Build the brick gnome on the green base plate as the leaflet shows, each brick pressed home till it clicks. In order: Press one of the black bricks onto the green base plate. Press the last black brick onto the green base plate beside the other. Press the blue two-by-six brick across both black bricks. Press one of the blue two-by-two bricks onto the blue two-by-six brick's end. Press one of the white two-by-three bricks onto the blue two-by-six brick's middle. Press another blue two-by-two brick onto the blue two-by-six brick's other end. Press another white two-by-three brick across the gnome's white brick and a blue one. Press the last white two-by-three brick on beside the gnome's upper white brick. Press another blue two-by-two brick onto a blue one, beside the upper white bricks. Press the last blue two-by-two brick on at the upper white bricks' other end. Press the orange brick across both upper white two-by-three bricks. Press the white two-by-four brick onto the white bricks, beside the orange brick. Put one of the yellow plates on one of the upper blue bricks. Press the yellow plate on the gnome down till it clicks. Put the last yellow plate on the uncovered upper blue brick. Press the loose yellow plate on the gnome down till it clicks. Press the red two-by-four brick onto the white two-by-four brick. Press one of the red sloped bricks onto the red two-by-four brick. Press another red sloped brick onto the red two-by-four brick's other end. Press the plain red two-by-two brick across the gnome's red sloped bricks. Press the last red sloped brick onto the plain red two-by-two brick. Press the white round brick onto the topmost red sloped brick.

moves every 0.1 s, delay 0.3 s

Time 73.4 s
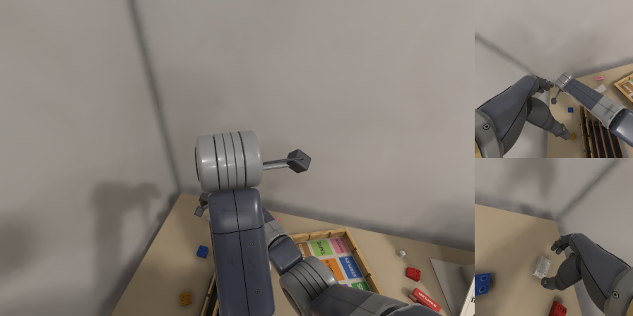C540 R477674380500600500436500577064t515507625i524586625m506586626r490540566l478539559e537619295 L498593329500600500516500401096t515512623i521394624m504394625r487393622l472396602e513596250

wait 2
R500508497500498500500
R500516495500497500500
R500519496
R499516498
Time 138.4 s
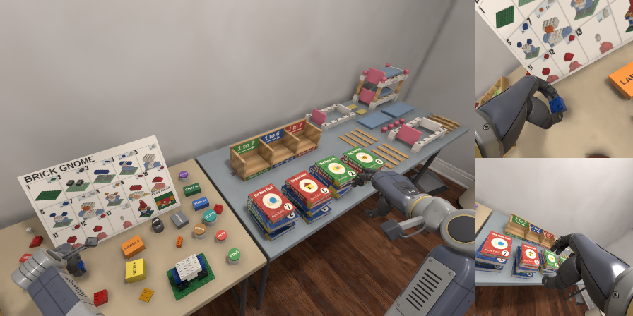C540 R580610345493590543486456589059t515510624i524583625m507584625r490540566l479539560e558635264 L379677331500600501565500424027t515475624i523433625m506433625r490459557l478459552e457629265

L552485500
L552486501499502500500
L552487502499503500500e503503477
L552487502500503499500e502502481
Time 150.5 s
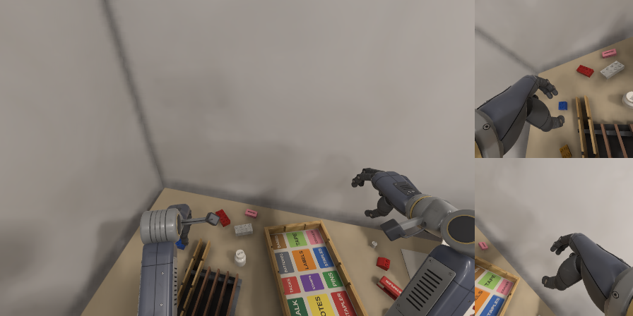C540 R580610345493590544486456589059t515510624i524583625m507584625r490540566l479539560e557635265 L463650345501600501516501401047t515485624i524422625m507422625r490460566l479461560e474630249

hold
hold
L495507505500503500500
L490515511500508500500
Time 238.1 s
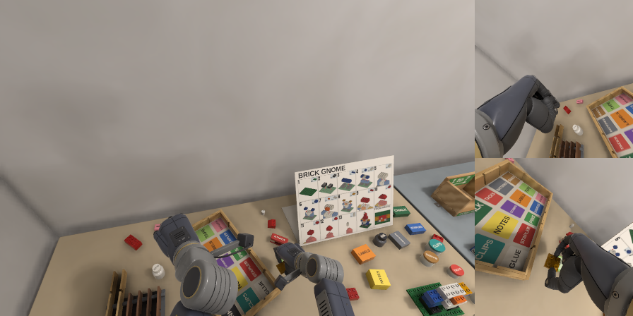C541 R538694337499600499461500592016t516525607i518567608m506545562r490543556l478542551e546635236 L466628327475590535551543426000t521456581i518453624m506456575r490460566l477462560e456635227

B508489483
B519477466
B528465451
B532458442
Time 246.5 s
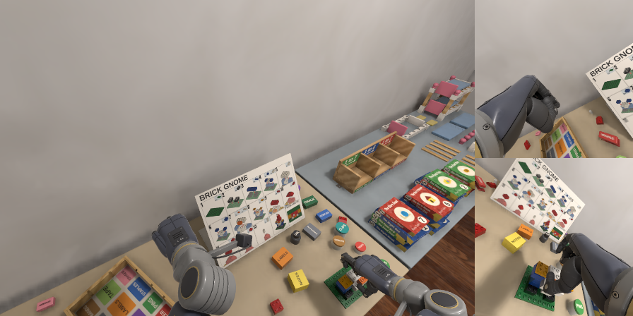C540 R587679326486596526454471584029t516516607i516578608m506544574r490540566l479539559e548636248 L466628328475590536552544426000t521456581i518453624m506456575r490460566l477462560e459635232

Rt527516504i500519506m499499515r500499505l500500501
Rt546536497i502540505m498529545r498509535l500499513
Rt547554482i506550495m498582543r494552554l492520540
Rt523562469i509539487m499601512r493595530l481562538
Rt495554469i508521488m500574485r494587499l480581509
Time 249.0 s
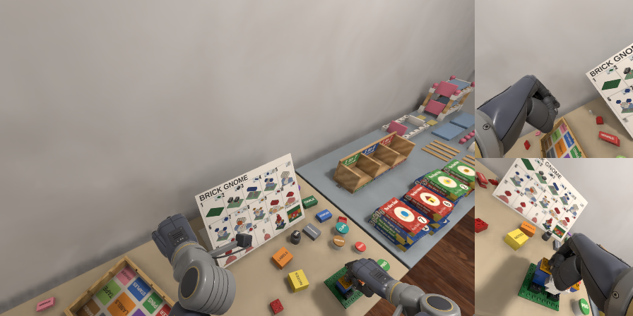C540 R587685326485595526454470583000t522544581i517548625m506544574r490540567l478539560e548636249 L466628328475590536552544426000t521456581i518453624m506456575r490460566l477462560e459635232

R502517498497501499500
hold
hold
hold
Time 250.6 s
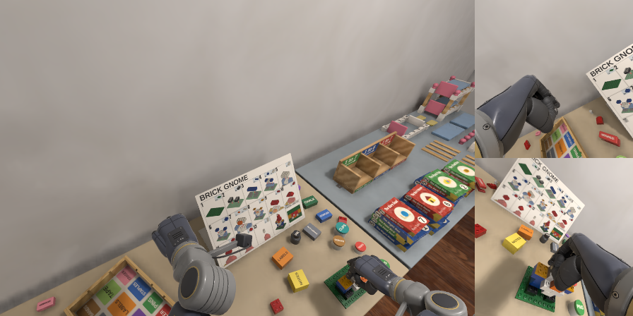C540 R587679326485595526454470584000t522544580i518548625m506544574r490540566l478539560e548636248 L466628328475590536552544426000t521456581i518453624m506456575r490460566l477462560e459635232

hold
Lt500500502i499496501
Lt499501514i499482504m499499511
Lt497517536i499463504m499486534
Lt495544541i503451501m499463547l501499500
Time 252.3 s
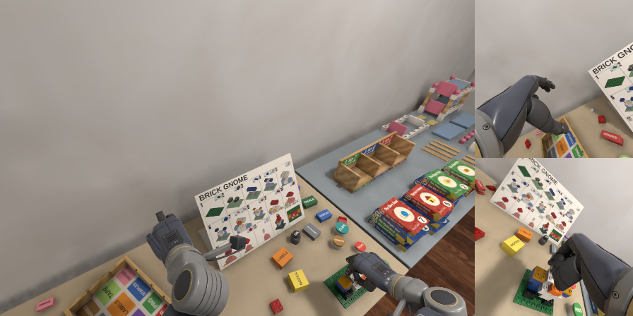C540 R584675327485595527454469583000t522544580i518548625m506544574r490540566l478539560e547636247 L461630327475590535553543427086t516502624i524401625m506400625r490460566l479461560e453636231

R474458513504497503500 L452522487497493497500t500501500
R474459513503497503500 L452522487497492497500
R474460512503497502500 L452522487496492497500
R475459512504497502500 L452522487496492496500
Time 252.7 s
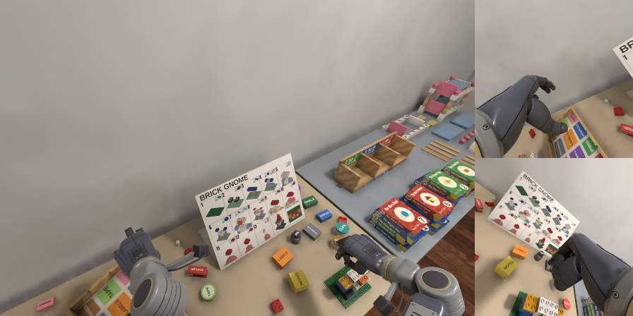C540 R574658333482594530451465580000t522544580i518548625m506544574r490540566l478539560e548636245 L442639322475593529561538430081t515500624i524405625m506404625r490460566l479461560e433634226

R477462512503497502500 L452522487497491496500
R479466511502498502500 L452521487497491496500
R484473508502498501500 L453521487496491496500e495493487
R489481505 L452522487496491496500e495495490
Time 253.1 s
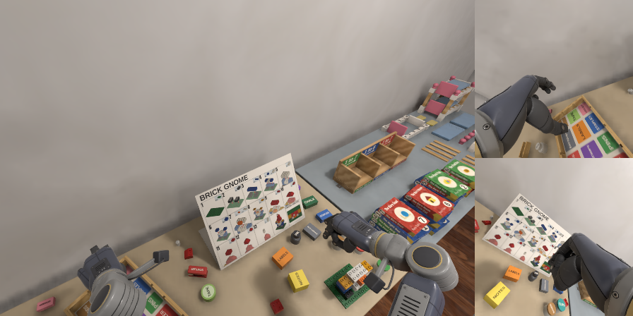C540 R562640339478592534449460576000t522544580i518548625m506544574r490540566l478539560e550636248 L421649316478595521571530436081t515501624i524405625m506405625r490460566l479461560e421629217

R494490502501500501500 L452522487497491496500e498497493
L452522487498491496500e500499496
L452521487498491496500e499499499
R501500499 L452521487497491496500e497499503
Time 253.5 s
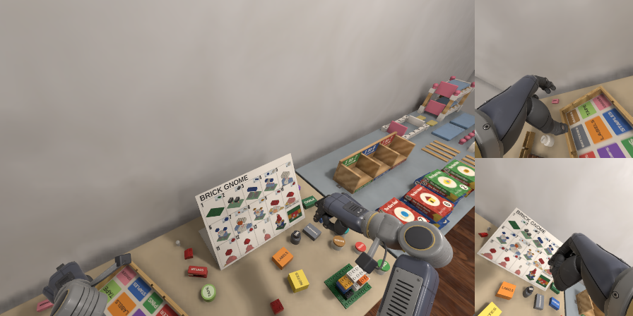C540 R555629343476590535448457574000t522544580i518548625m506544574r490540566l478539560e552636253 L400660310482598513581522445081t515501624i524405625m506405625r490460566l479461560e419626211

L453522487498491496500e492497505
L453522487498492496500e483493505
L452522487498492496500e479491506
L452521487499492496500
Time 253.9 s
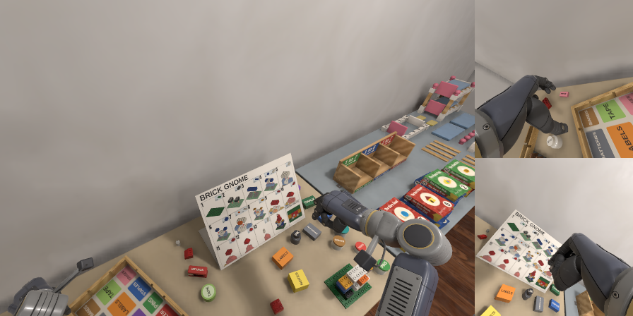C540 R554628343475590536448457574000t522544580i518548625m506544574r490540566l478539560e552636253 L379669304487599506589514456081t515501624i524405625m506405625r490460566l479461560e418625210

L452522487499493496500
L453522487499493497500
L455523487499494498500
L458523488499494498500
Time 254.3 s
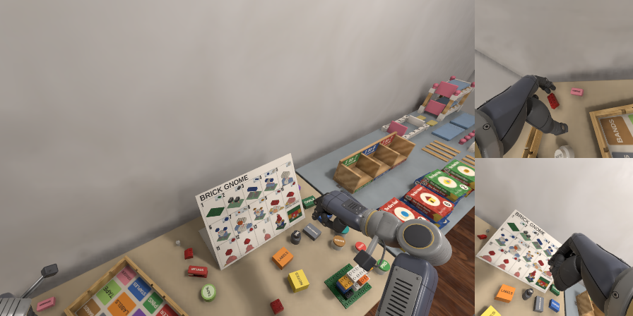C540 R554628343475590536448457574000t522544580i518548625m506544574r490540566l478539560e552636253 L358680299494600502594507467081t515501624i524405625m506405625r490460566l479461560e410622213

L466521490500496498500
L477519493500497499500
L489515495
L497510498
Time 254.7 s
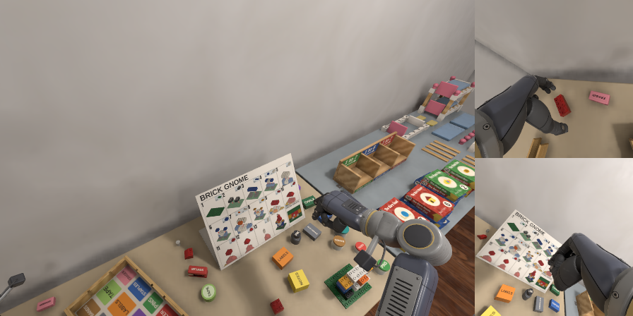C540 R554628343475590536448457574000t522544580i518548625m506544574r490540566l478539560e552636253 L338690293499600500597501476081t515501624i524405625m506405625r490460566l479461560e402618220

L500505499
L501501499500500500500
hold
L501499499
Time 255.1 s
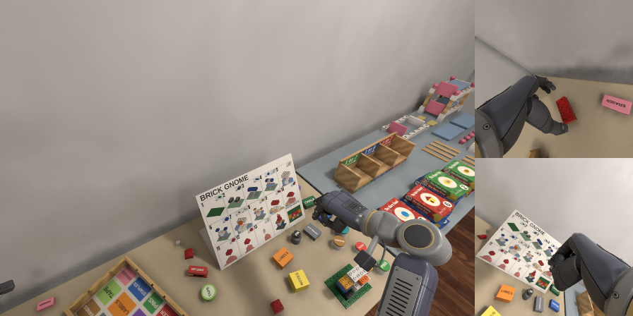C540 R555628343475590536448457574000t522544580i518548625m506544574r490540566l478539560e552636253 L331697291500600500598500479081t515501624i524405625m506405625r490460566l479461560e399616225

hold
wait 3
R503500499 L502499500
L503499500
hold
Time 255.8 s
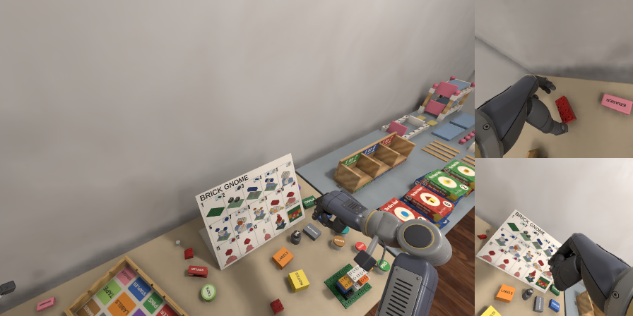C540 R554628343475590536448457574000t522544580i518548625m506544574r490540566l478539560e552636253 L331698291500600500598500479081t515501624i524405625m506405625r490460566l479461560e399616225

hold
L503507499
L504516499
L503519499
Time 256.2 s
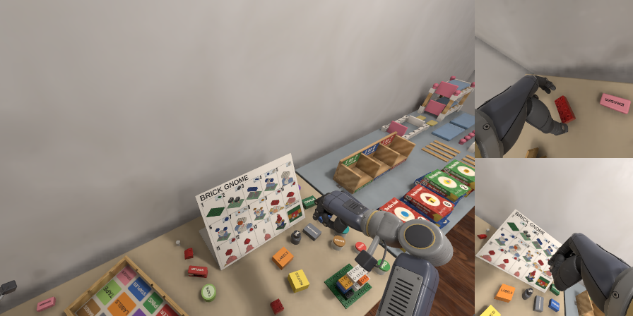C540 R555628343475590536448457574000t522544580i518548625m506544574r490540566l478539560e552636253 L332698291500600500598500479081t515501624i524405625m506405625r490460566l479461560e399616225

L502516500
L501509500
L501502499
hold
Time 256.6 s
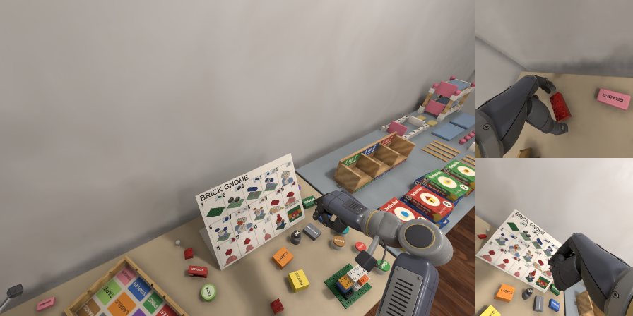C540 R555628343475590536448457574000t522544580i518548625m506544574r490540566l478539560e552636253 L333705291500600500598500479081t515501624i524405625m506405625r490460566l479461560e400617228

hold
Lt500495500i500504500m500505500
Lt500494500i500505500
Lt500494500i500505500m500505500
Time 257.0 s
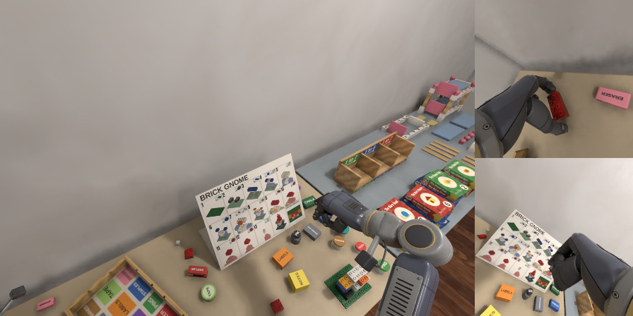C540 R555628343475590536448457574000t522544580i518548625m506544574r490540566l478539560e552636253 L333706291500600500598500479081t515501624i524405625m506405625r490460566l479461560e400617229

Lt500494500i500505500m500505500
Lt500494500i500505500m500505500
Lt500495500i500505500m501505500
Lt500495500i500505500m501505500
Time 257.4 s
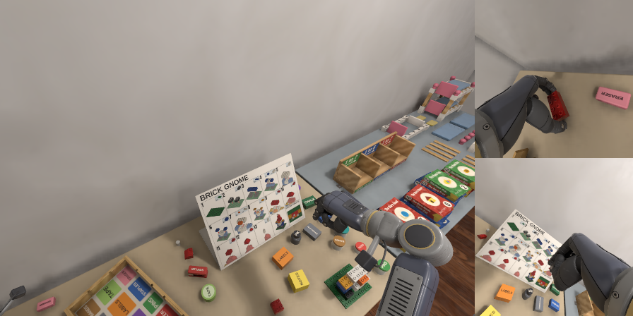C540 R555628343475590536448457574000t522544580i518548625m506544574r490540566l478539560e552636253 L333706291500600500598500479070t515495624i523411625m506410625r490460566l479461560e400617229

Lt499500500i500501500m500501500
Lt500493500i500502500m500502500r500500499l500500499
Lt501486499i500505500m500505499r500500497l500500497
Lt502481498i499508500m500508499l501500497
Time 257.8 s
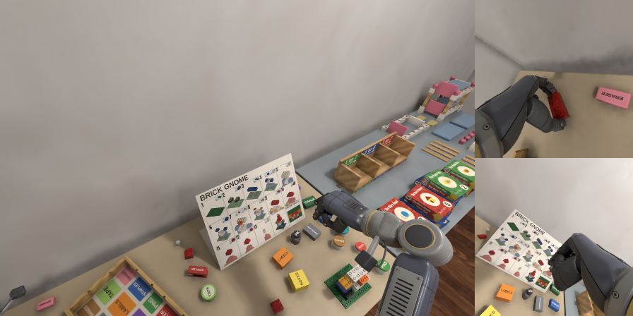C540 R555628343475590536448457574000t522544580i518548625m506544574r490540566l478539560e552636253 L333706291500600500598500479061t515491624i524415625m507415625r490460566l479461560e400617229

Li499509500r500500497
Lt501482498i499511499m499510498r500500497l501499497
hold
Lm500510499r500500497l500500498
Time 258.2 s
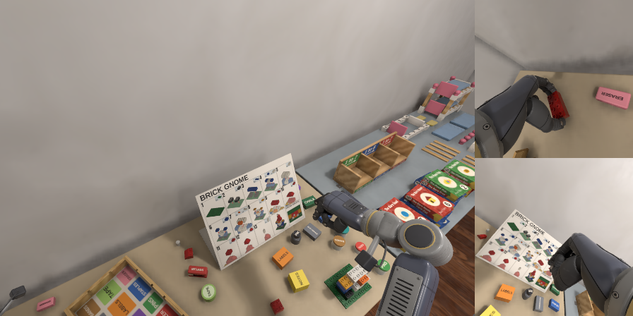C540 R555628343475590536448457574000t522544580i518548625m506544574r490540566l478539560e552636253 L333706291500600500598500479059t515489624i524415625m507415625r490460563l479461557e400617229

Lm500509499r500499497l500500498
hold
Lt501481498i500510500r500499498l500499498
L501497499500501500500
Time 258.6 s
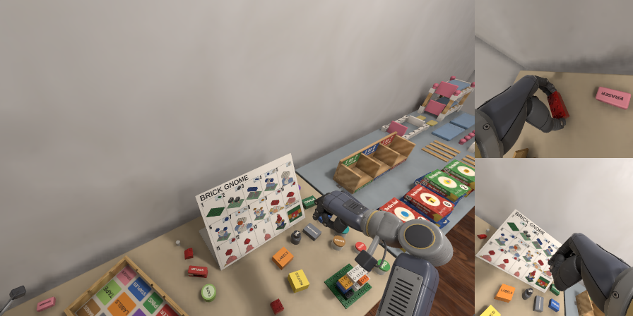C540 R555628343475590536448457574000t522544580i518548625m506544574r490540566l478539560e552636253 L333706291500600500598500479059t515489624i523416625m506416625r490460560l479460554e400617229

L503489499
L506481499500501500500r500499499l500499499
L517476498500505500500
L530474497500509500500
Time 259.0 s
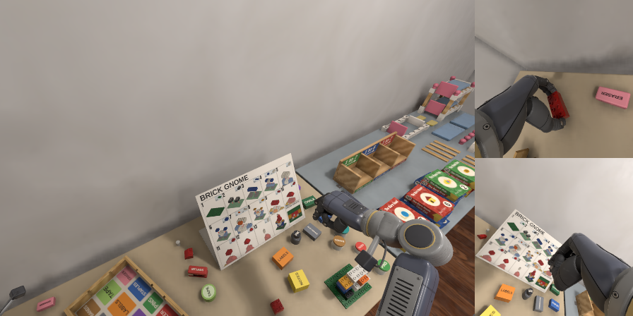C540 R555628343475590536448457574000t522544580i518548625m506544574r490540566l478539560e552636253 L333705291500600500598500478059t515489624i524416626m506416625r490459558l478459552e400617229

L540474497500513500500r500499499
L547475497500516500500
L549476497500518500500
L549478497500519499500
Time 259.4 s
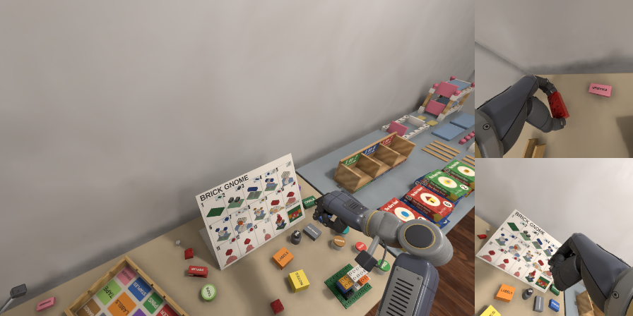C540 R555628343475590536448457574000t522544580i518548625m506544574r490540566l478539560e552636253 L342695291500600500595500469059t515489624i524416626m506416625r490458557l478458551e403618219

L547480497500519499500e506489471
L545481497500519499500e500484473
L545482497500519499500e496482476
L544482496500519499500e494480478
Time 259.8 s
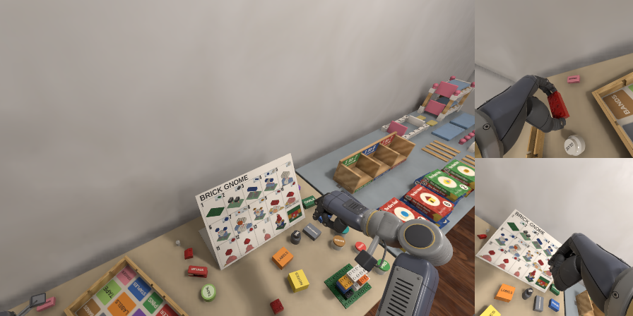C540 R555628343475590536448457574000t522544580i518548625m506544574r490540566l478539560e552636253 L362685290499600500584501445059t515489624i524416626m506416625r490458556l478458551e412619204

L544482496499519499500e492479481
L544481497499519499500e490478484
L545481497500519499500e489478487
L546481496500519500500e491481488
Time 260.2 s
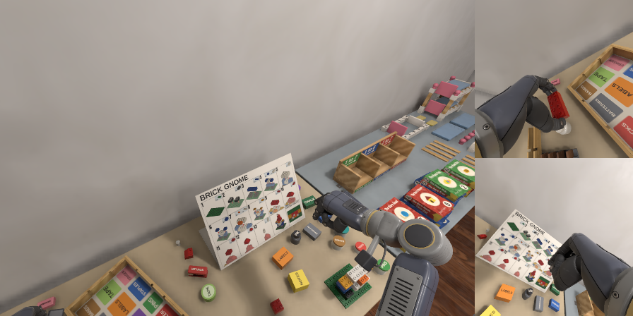C540 R555628343475590536448457574000t522544580i518548625m506544574r490540566l478539560e552636254 L381677289499600500565501424059t515489624i524416626m506416625r490458556l478458551e412612193

L548480496500519500500e501490490
R501499499 L549478497500518499500e502493492
L547479497500516499500
L542482497500513500500
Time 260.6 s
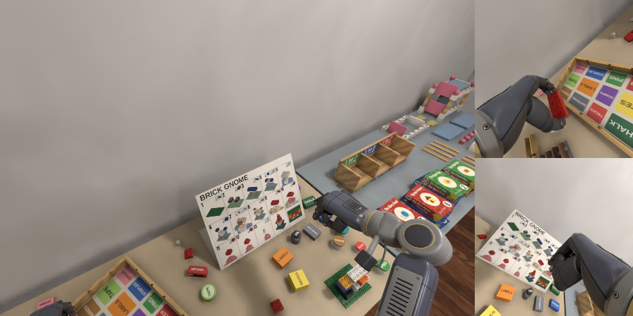C540 R555628343475590536448457574000t522544580i518548625m506544574r490540566l478539560e552636254 L401668288499600500541500409059t515489624i524416626m506416625r490458556l478458551e408603187

L532486498500509500500
L523490498500506499500
L512495498
L504498499
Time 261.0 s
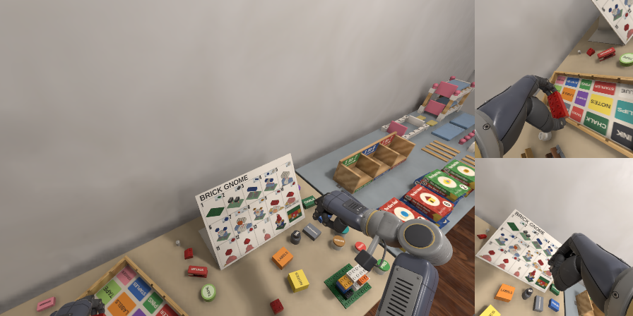C540 R555628343475590536448457574000t522544580i518548625m506544574r490540566l478539560e552636254 L420660288499600501520501402059t515489624i524416626m506416625r490458556l478458551e409602185

hold
hold
hold
hold
L500500499
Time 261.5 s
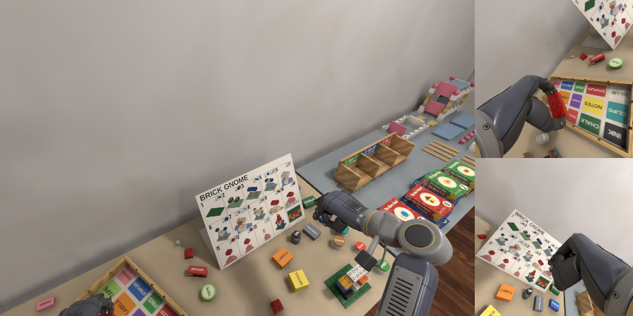C540 R555628343475590536448457574000t522544580i518548625m506544574r490540566l478539560e552636254 L425658288500600500516500401059t515489624i524416626m506416625r490458556l478458551e409602185

L499501498
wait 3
B501498500
L501499500 B504491500
B508481500
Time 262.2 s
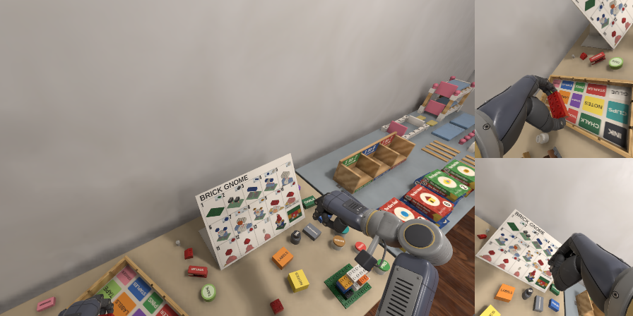C540 R555628343475590536448457574000t522544580i518548625m506544574r490540566l478539560e552636254 L424658287500600500516500401059t515489624i524416626m506416625r490458556l478458551e409601185

B512472500
B515463500
B518455500
B521449501
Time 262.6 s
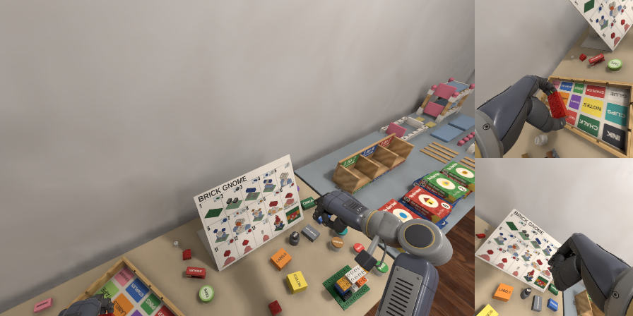C540 R556627344476590536448457574000t522544580i518548625m506544574r490540566l478539560e554636255 L425659288501600501516501401059t515489624i524416626m506416625r490458556l478458551e411602186

R501500500 B523445501
B525441500
L500500499 B526439500
B526438501
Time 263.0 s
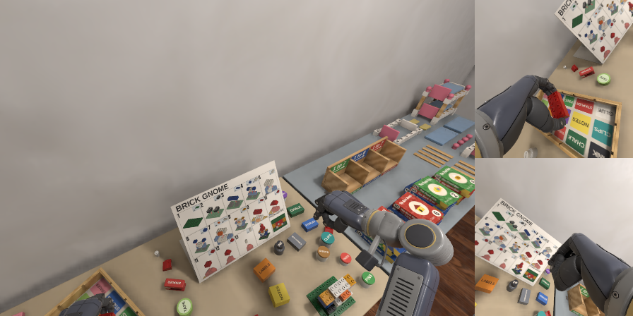C540 R555628343475590536448457574000t522544580i518548625m506544574r490540566l478539560e552636254 L425658288500600501516500401059t515489624i524416626m506416625r490458556l478458551e409602186

B525439501
B524441500
B522446500
L499500498500501500500 B520451500
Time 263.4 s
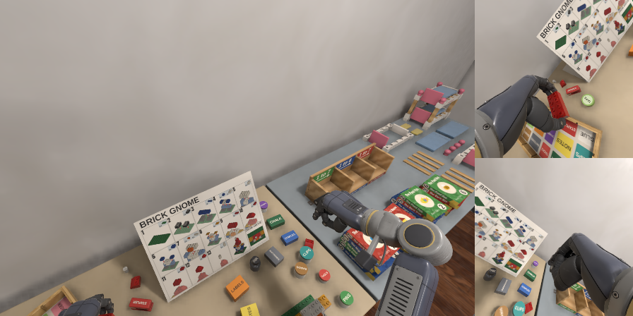C540 R555628343475590536448457574000t522544580i518548625m506544574r490540566l478539560e552636254 L424658287500600500516500401059t515489624i524416626m506416625r490458556l478458551e409602185

L498500498 B518458500
B515466500
B511474501
B507483501
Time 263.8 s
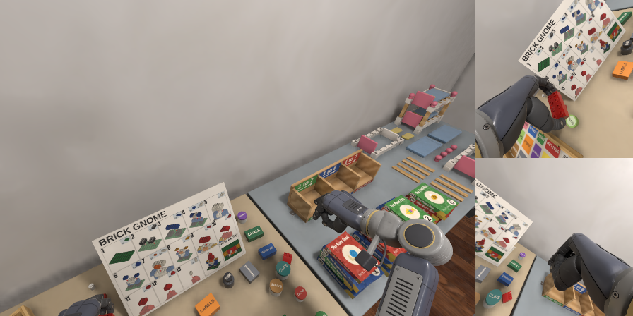C540 R555628343475590536448457574000t522544580i518548625m506544574r490540566l478539560e551636253 L424658287500600500516500401059t515489624i524416626m506416625r490458556l478458551e408601184

hold
hold
hold
hold
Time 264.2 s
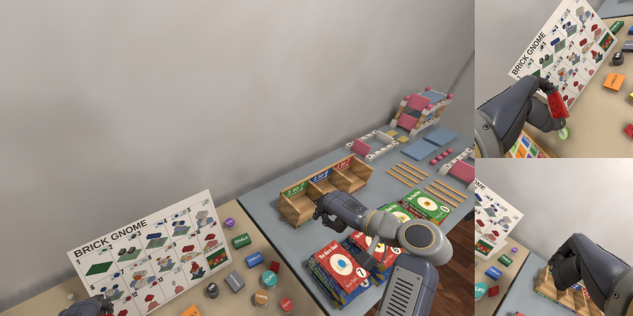C540 R554628343475590535448457574000t522544580i518548625m506544574r490540566l478539560e551636253 L424658287500600500515500401059t515489624i524416626m506416625r490458556l478458551e407601184

hold
hold
hold
hold
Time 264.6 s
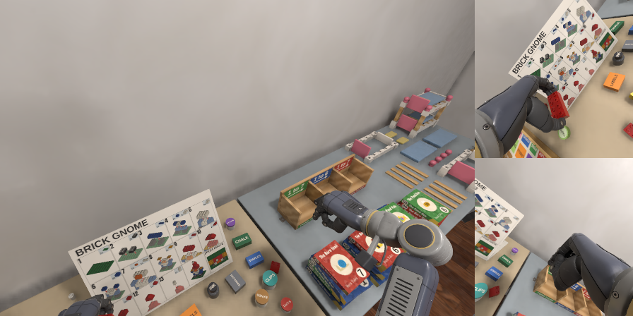C540 R555628343475590536448457574000t522544580i518548625m506544574r490540566l478539560e553636254 L425658287500600500515500401059t515489624i524416626m506416625r490458556l478458551e409601186

hold
L516502498500503500500
L534504498500507500500
L546505498500511500500
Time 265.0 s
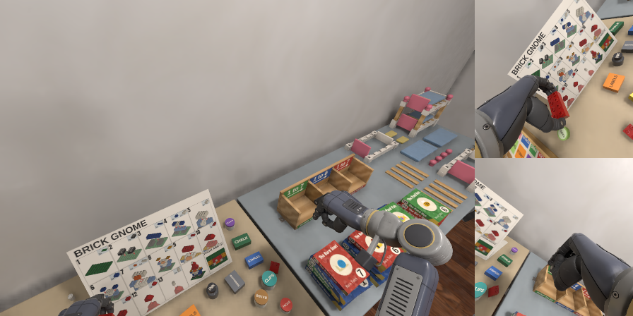C540 R555628343475590536448457574000t522544580i518548625m506544574r490540566l478539560e552636253 L424658287500600500515500401059t515489624i524416626m506416625r490458556l478458551e408601185

L551507497500515500500e499511512
L551507496500518500500e494511516
L549507496500519500500e493512520
L546507496500519499500e494513522
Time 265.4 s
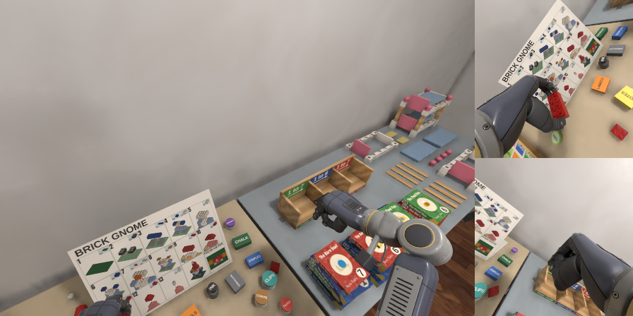C540 R555628343475590536448457574000t522544580i518548625m506544574r490540566l478539560e552636254 L437660287500600500506500400059t515489624i524416626m506416625r490458556l478458551e411605187

L545507497500519499500e496515524
L544506497500519500500e498516526
L543506496500519500500e501517527
L543506496500519499500e504518527
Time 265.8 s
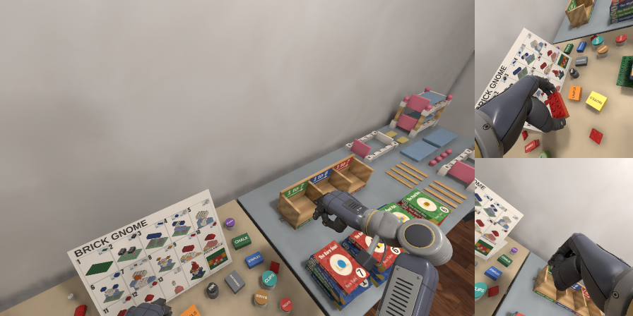C540 R555628343475590536448457574000t522544580i518548625m506544574r490540566l478539560e552636254 L458663286500600500478500402059t515489624i524416626m506416625r490458556l478458551e408611195

L542506497500519500500e508518528
L543506497500519500500e513519528
L545507497500518499500e518519527
L547507496500518499500
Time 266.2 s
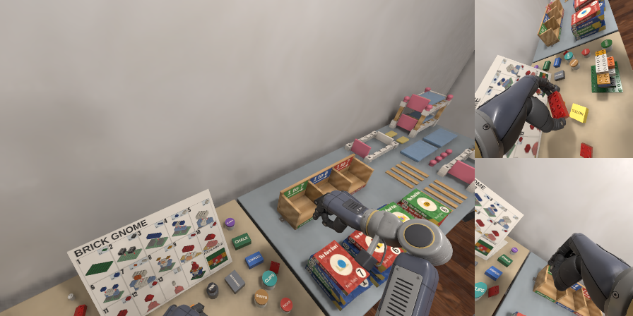C540 R555628343475590536448457574000t522544580i518548625m506544574r490540566l478539560e552636254 L477666285500600500451500413059t515489624i524416626m506416625r490458556l478458551e409618207

L549508496500519500500
L548510496500517500500
L544511497501514499500
L534512497501510499500
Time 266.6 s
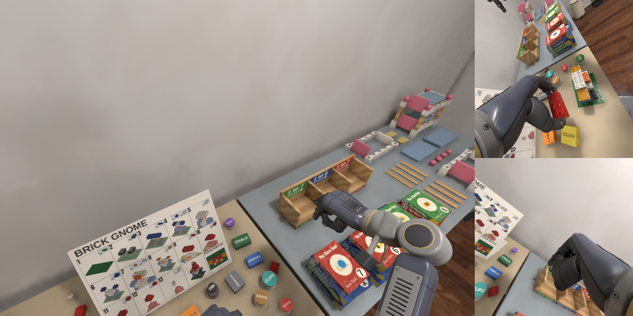C540 R555628343475590536448457574000t522544580i518548625m506544574r490540566l478539560e552636253 L497670284500600500428500430059t515489624i524416626m506416625r490458556l478458551e417627219

L522513497500506500500t502481498i498510499r499499499
L510511498
L502508499500501499500
hold
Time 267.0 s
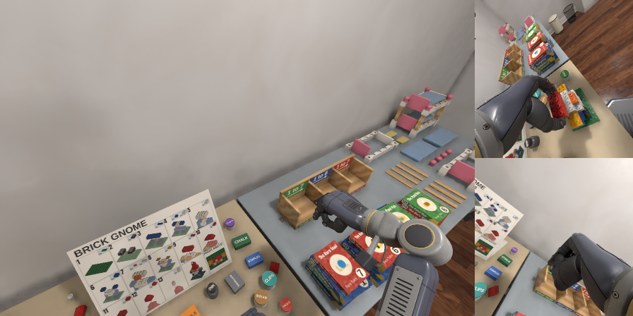C540 R555628343475590536448457574000t522544580i518548625m506544574r490540566l478539560e552636253 L515675283500600500415500447059t515489624i524416626m506416625r490458556l478458551e430633226

hold
hold
hold
hold
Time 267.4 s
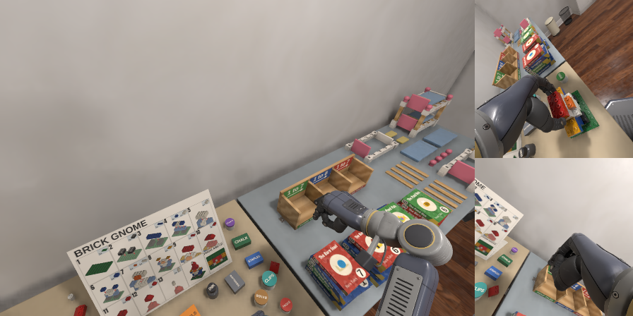C540 R555628343475590536448457574000t522544580i518548625m506544574r490540566l478539560e552636253 L518678283500600500414500450059t516489624i523416625m506416625r490457556l478458551e432634227

hold
hold
L499500499
Lt500481498i500510499
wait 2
L500500499
L501501499500501500500
